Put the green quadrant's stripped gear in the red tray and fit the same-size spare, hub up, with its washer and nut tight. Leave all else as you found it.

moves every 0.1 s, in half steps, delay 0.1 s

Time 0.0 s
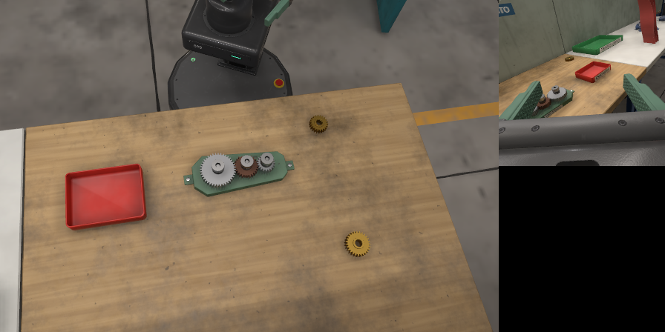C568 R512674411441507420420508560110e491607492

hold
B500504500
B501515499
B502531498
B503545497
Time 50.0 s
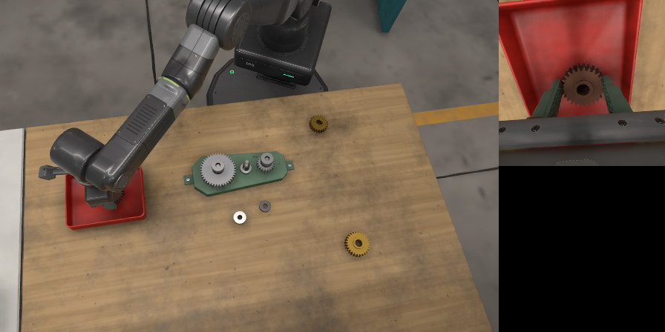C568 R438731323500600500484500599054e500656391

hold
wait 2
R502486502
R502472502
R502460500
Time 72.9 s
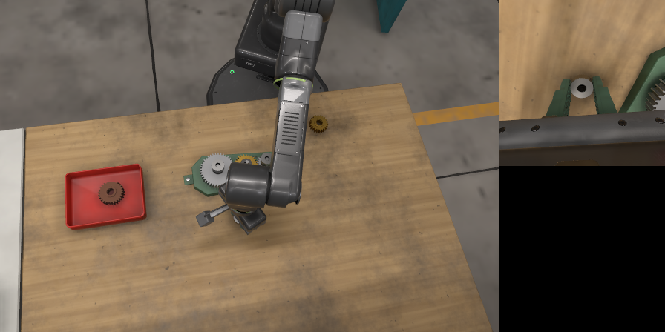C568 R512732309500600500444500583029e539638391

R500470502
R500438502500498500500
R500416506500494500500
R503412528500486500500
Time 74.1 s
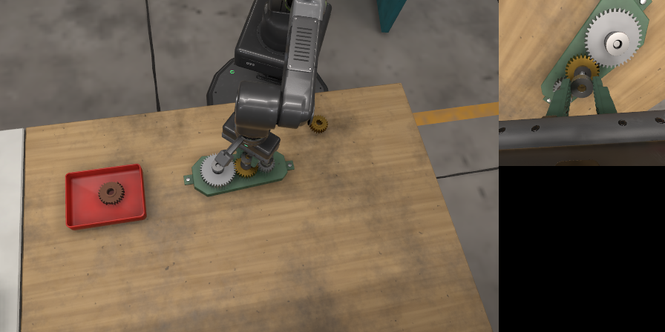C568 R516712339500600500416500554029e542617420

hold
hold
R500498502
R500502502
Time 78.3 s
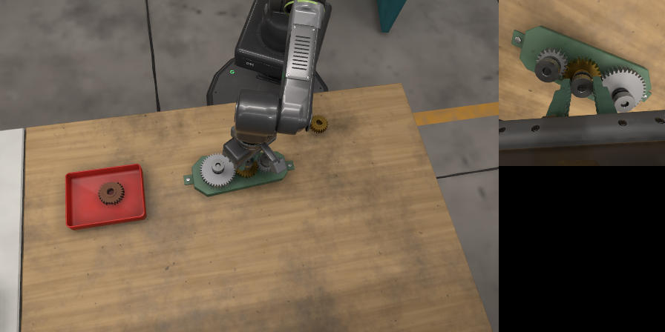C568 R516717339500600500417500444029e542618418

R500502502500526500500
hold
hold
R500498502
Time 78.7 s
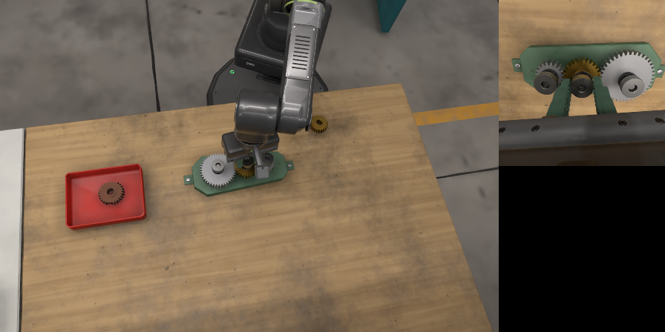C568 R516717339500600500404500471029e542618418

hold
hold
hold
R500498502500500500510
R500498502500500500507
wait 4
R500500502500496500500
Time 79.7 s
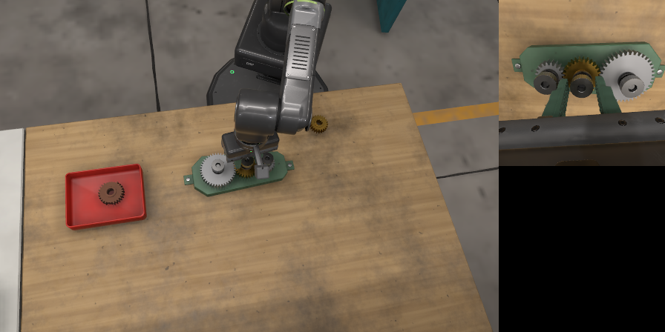C568 R516717339500600500404500471036e542618418

R500500502500462500500
R500502502500418500500
R500500502500394500500
R500500502500388500500
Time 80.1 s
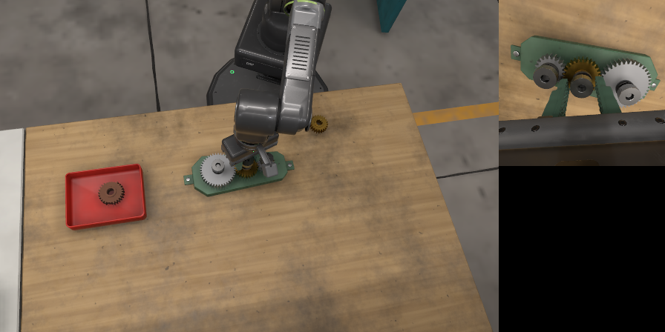C568 R516717339500600500417500444036e542618418

R500498502500388500500
R500498502500388500500
R502498502500386500500
R500498502500386500500
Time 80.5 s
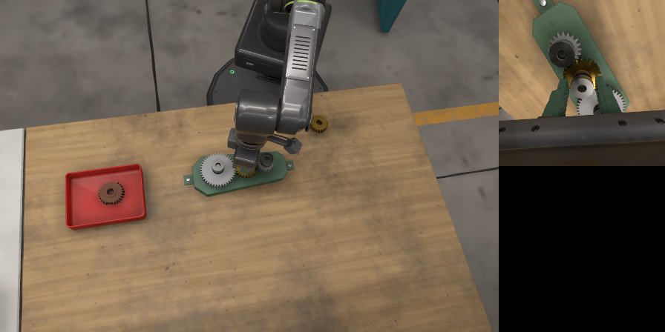C568 R516717339500600500485500401036e542618418

R500498502500388500500
R500498502500388500500
R500498502500388500500
R500498502500388500500
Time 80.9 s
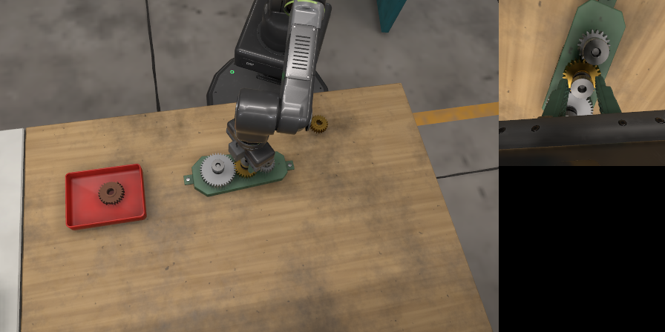C568 R516717339500600500564500423036e542618418

R500498502500388500500
R500500502500386500500
R500500502500386500500
R500498502500388500500
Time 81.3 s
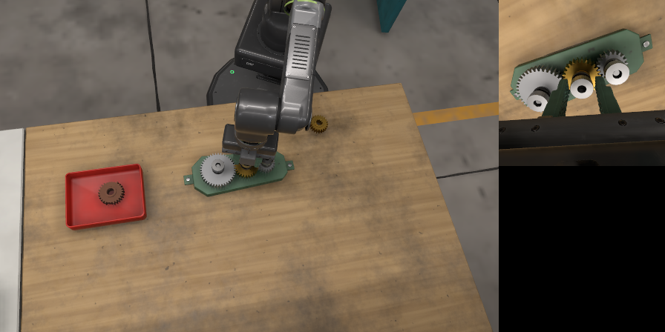C568 R516717339500600500600500496036e542618419

R500498502500388500500
R500498502500388502500
R500498502500388502500
R500498502500388500500
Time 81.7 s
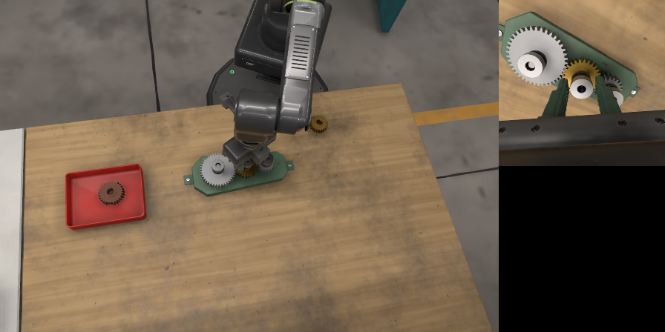C568 R516717339500600500570500571036e542618418

R500498502500388500500
R500498502500386500500
R500498502500386500500
R500500500500388500500
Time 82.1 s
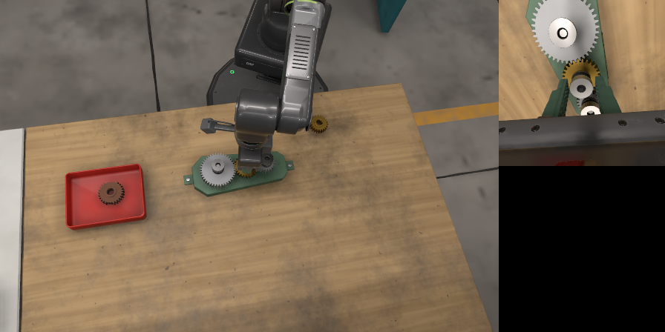C568 R516717339500600500494500600036e542618418

R500500502500388500500
R500498502500390500489
R500498502498426500500
hold
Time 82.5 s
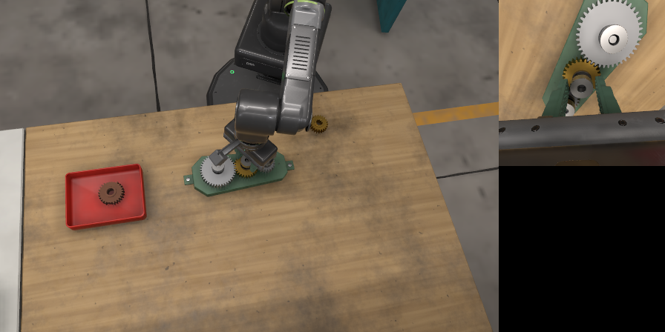C568 R516717339500600500422500563036e542618418

R500498502500498500500
R500498502500508500500
R500498502500542500493
R500498502500584500500
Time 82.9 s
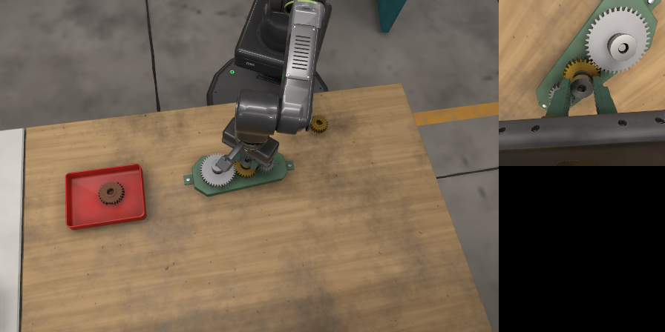C568 R516717339500600500416500554029e542618418

R500498502500606500504
R500498502500610500500
R500498502500612500500
R500498502500612500500
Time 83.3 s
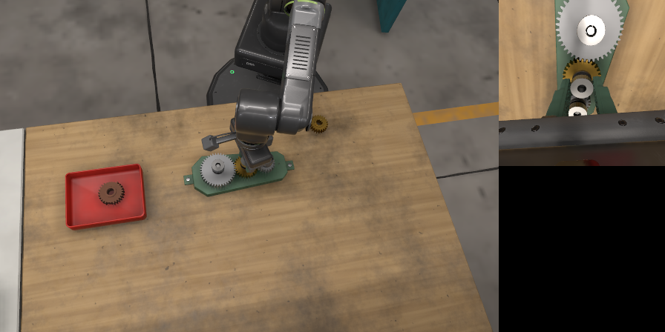C568 R516717339500600500471500596029e542618418

R500498502500612500500
R500498502498612500500
R500498502498612500500
R500498502500612500500
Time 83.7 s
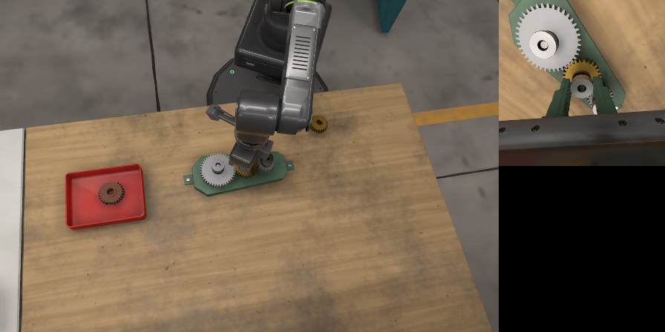C568 R516717339500600500551500586029e542618418

R500498502500612498500
R500498502500610500500
R500498502500610500500
R500498502500612500500
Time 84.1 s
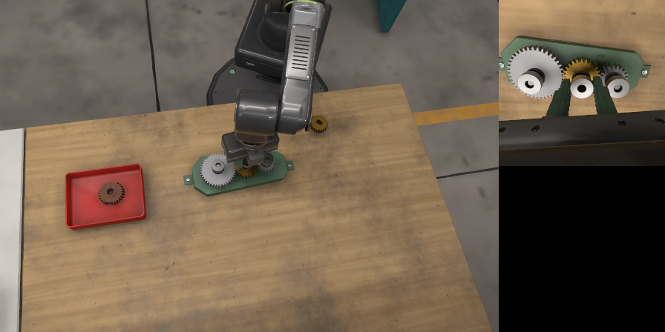C568 R516717339500600500598500520029e542618418

R500498502498612500500
R500498502498612500500
R500498502500612500500
R500498502500612498500
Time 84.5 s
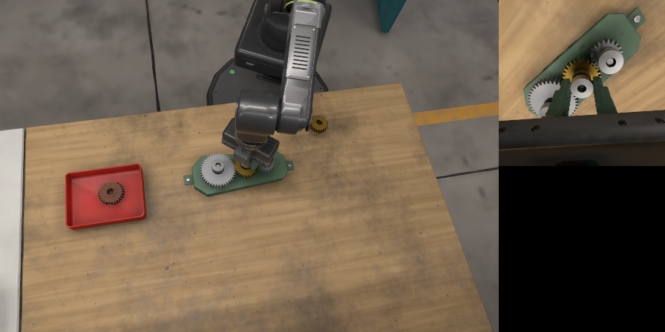C568 R516717339500600500581500442029e542618418

R500498502498612500500
R500498502500612500500
R500498502500612500500
R500500502500612500500
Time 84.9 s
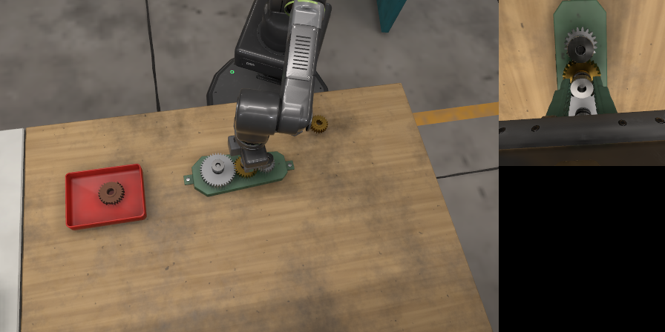C568 R516717339500600500511500401029e542618418

R500500502498612500500
R500500502498612500500
R500498502500612500500
R500498502500608500510
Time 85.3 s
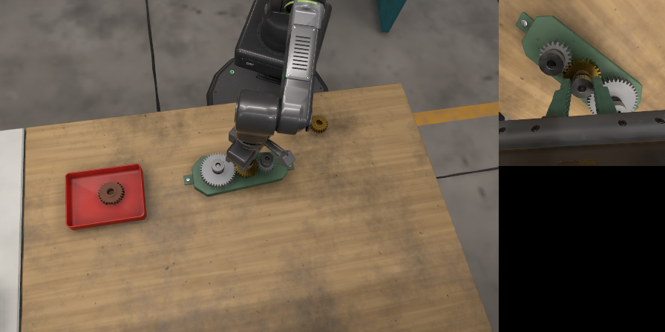C568 R516718339500600500434500425029e542618418

R500498502498576500507
R500498502498534500500
hold
R500500502
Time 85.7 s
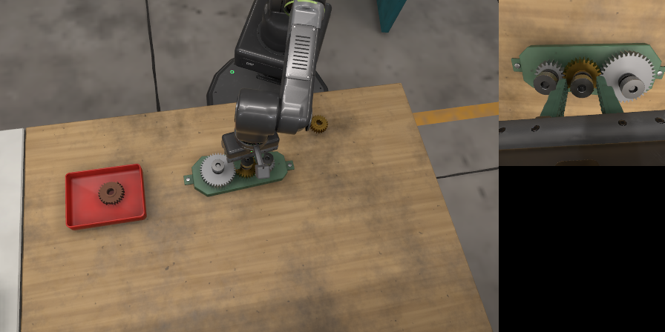C568 R516717339500600500404500470039e542618418

R500500502500500500500
hold
hold
hold
hold
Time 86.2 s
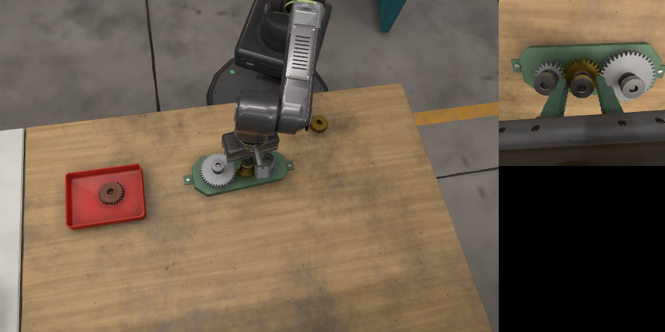C568 R516718339500600500404500471036e542618418

hold
R500498502500454500500
R500498502500406500500
R500498502500388500500
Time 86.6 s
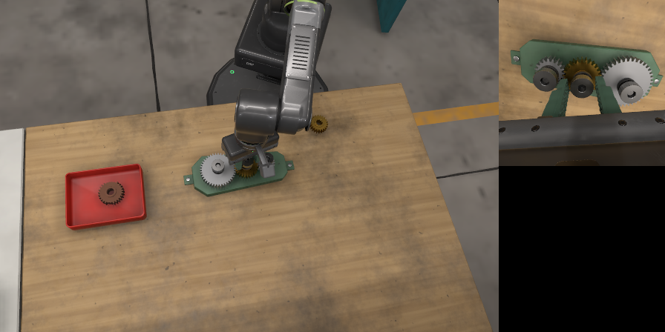C568 R516718339500600500414500450036e542618418

R500498502500388500500
R500498502500388500500
R500498502500388500500
R500500502500388500500
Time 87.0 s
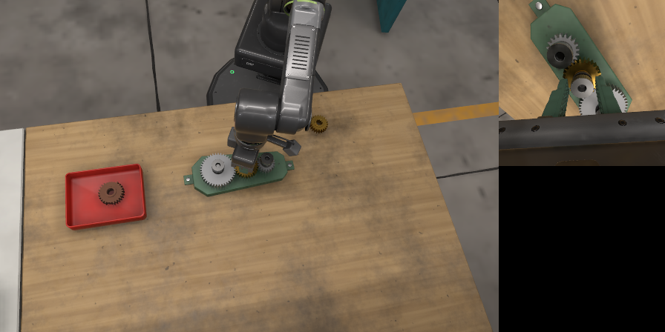C568 R516717339500600500479500402036e542618418

R500500502500386500500
R500498502500386500500
R500498502500388502500
R500498502500388502500
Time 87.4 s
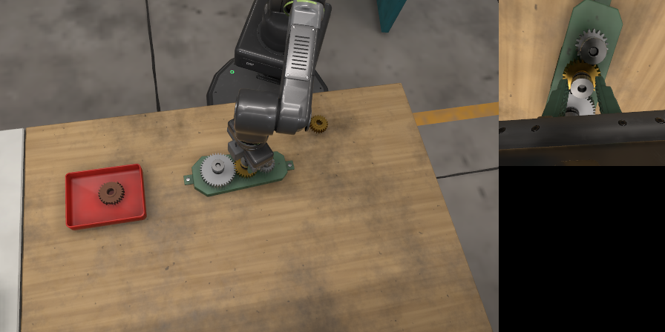C568 R516717339500600500559500419036e542618418

R500498502500388500500
R500498502500388500500
R500500502500388500500
R500500502500386500500
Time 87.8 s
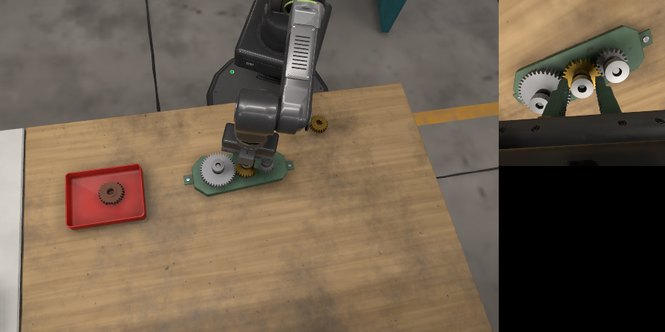C568 R516718339500600500599500489036e542618418

R500498502500386500500
R500498502500388500500
R500498502500388502500
R500498502500388502500
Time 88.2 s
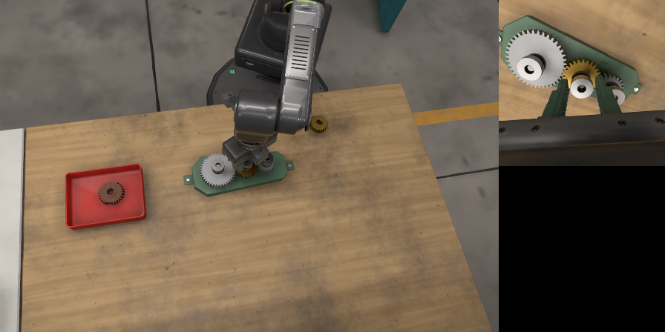C568 R516718339500600500574500567036e542618418

R502498502500388500500
R500498502500386500500
R500500502500386500500
R500500502500388500500
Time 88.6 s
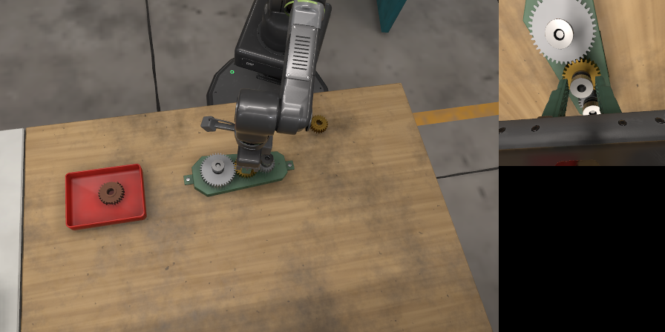C568 R516717339500600500500500600036e542618418

R500498502500388500500
R500498502500388500500
R500498502500396500489
R500500502500436500500
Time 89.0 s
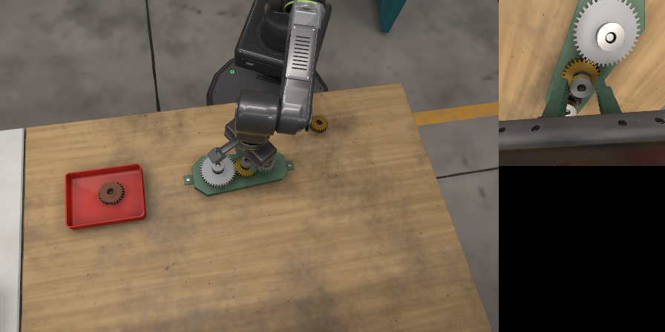C568 R516718339500600500426500568036e542618418

hold
R500498502498500500500
R500498502498512500500
R500498502500550500492
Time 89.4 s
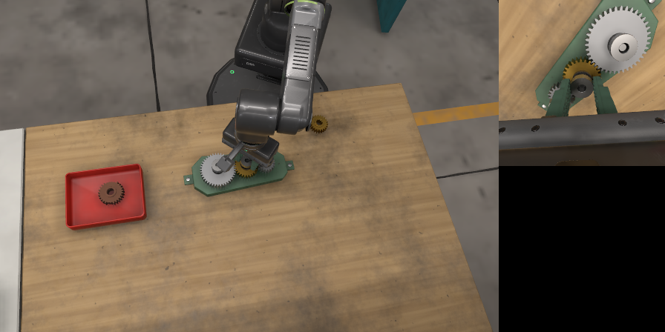C568 R516718339500600500416500554029e542618418

R500498502500590500500
R500498502500608500500
R500498502500610500500
R500498502500612500500
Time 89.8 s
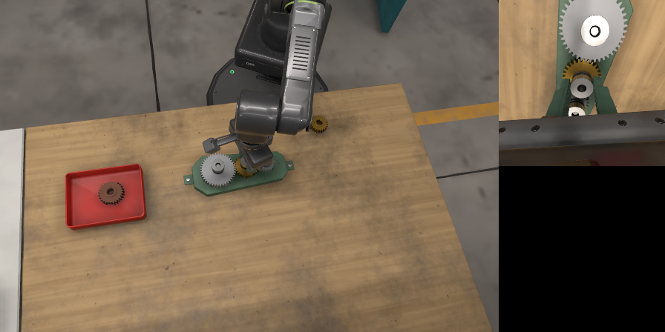C568 R516718339500600500465500594029e542618418

R500498502500612500500
R500498502498612500500
R500498502498612500500
R500498502500612500500
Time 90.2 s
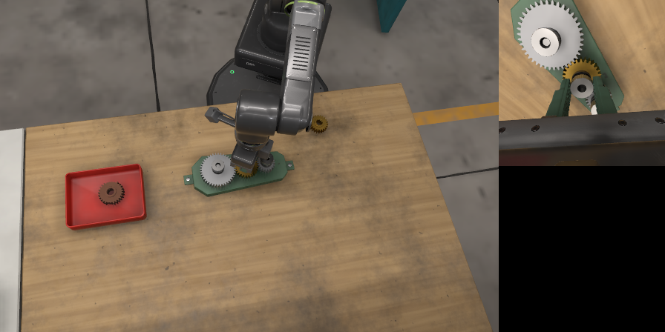C568 R516718339499600500546500589029e542618418

R500498502500612500500
R500498504498612500500
R500498504498612500500
R500498504500612500500
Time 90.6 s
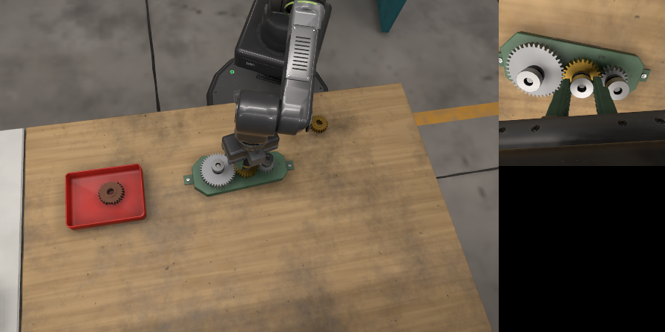C568 R516718339500600500597501526029e542618418

R500498504500610498500
R500498504500610498500
R500498504500612500500
R500498504500612500500
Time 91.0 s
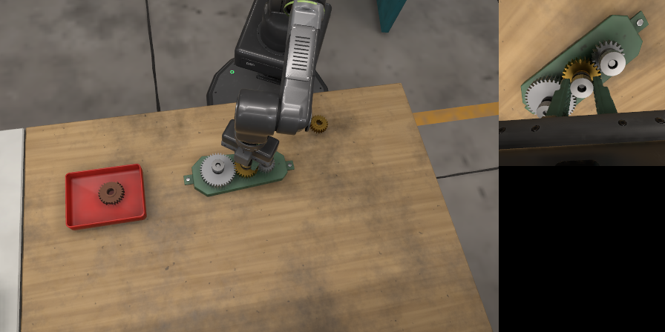C568 R516718339500600500585500447029e542618418

R500498504500612498500
R502498504500612498500
R502498502500612500500
R502498502500612500500
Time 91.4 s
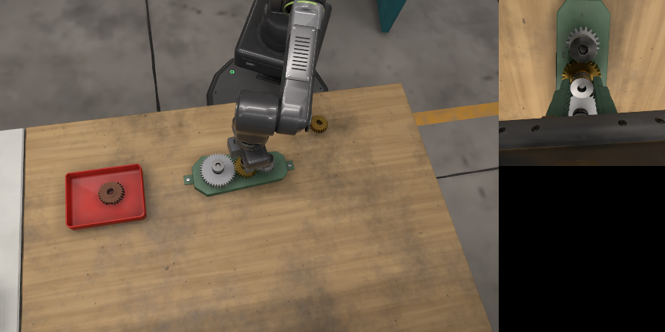C568 R516718339500600500518500402029e542618418

R502498502498612498500
R500498502498612498500
R500498502500612500500
R500498502500612500500
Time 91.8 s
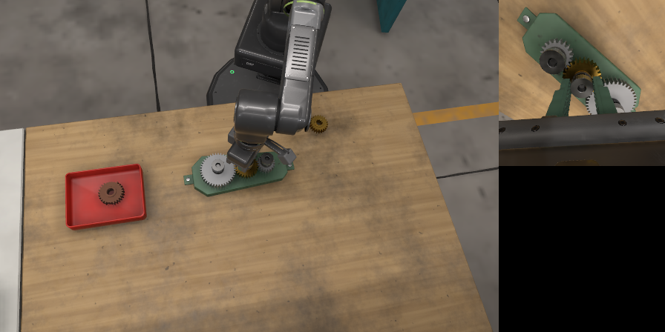C568 R516718339500600500439500421029e542618418

R502498502500604500510
R500498502500568500506
R500498502500528500500
hold
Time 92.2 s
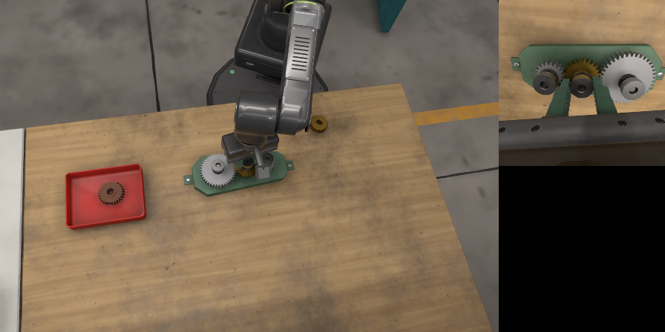C568 R516718339500600500405500470029e542618418

hold
hold
hold
hold
R500498502500454500500
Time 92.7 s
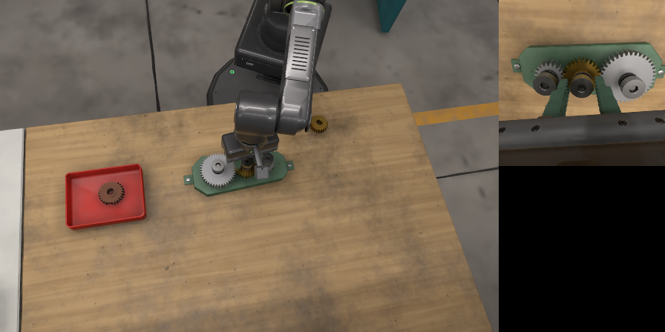C568 R516718339500600500404500471035e542618418

R500498502500406500500
R500498502498388500500
R502500502500388500500
R500498502500388500500
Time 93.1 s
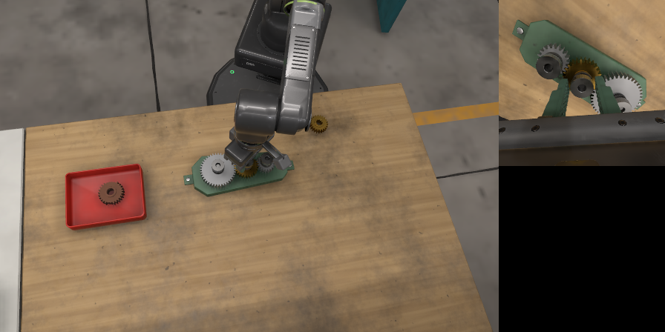C568 R516718339500600500441500419035e542618418

R500498500500388500500
R500498502500388500500
R500500502500386500500
R500500502500386500500
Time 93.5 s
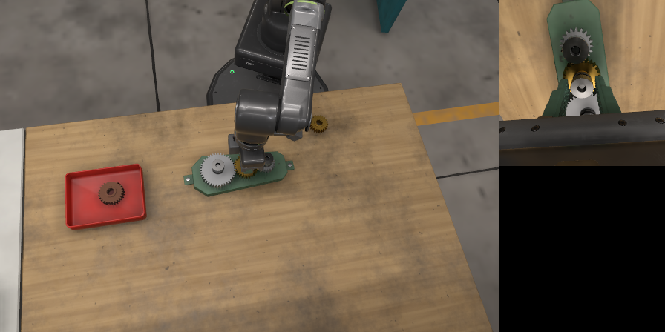C568 R516718339500600500521500402035e542618418

R500498502500388500500
R500498502500388500500
R500498502500388500500
R500498502500388500500
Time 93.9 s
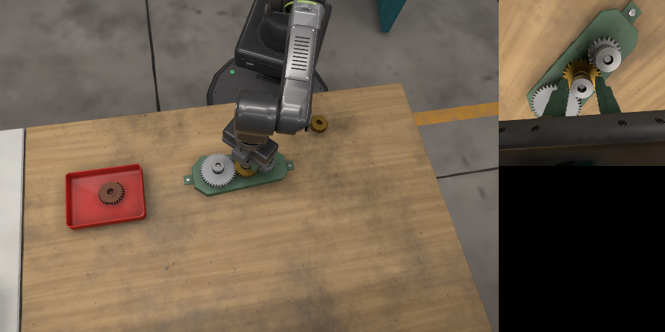C568 R516718339500600500587500450035e542618418

R500498502500386500500
R500500502500386500500
R500500502500388502500
R500498502500388502500
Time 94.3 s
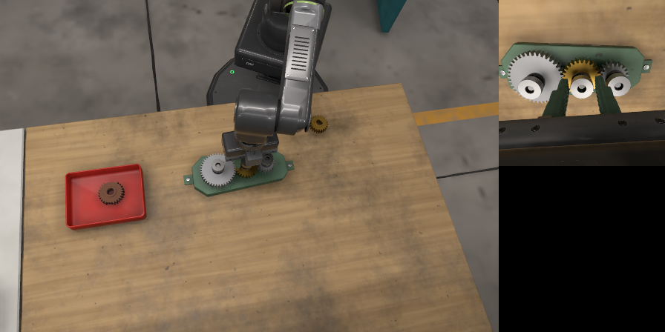C568 R516718339500600500595500531035e542618418

R500498502500388500500
R500498502500388500500
R500498502500386500500
R500498502500386500500
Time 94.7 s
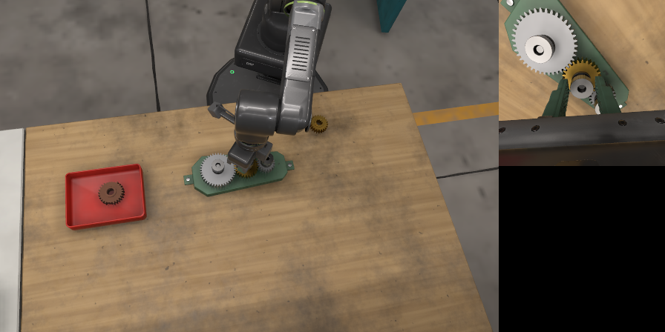C568 R516718339500600500541500591035e542618418

R500498502500388500500
R500500502500388500500
R500500502500388500500
R500498502500388500500
